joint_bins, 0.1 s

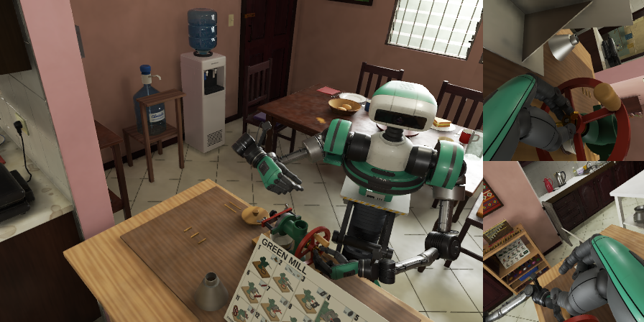R joints 62 48 -9 85 111 -89 29, 502 -242 413, -30 83 -46, 93 37 6, 12, tips 15 28 124, 16 66 125, 6 43 74, -10 40 66, -22 39 59. L joints 37 12 -39 85 93 -52 43, 475 -142 141, -48 -88 2, -82 45 35, 10, tips 15 -32 124, 23 -57 125, 6 -58 125, -10 -43 56, -22 -42 51. Torso joints 255. Base. Camera 1381 -63 1026, -78 -34 -52, -41 91 4

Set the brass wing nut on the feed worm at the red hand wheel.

128 128 128 128 128 128 128 32 128 128 128 128 128 128 128 128 128 128 128 128 128 128 128 128 128 128 128 128 128 128 0 128 128 128 128 128 128 128 128 128 128 128 128 128 128 128 128 128 128 128
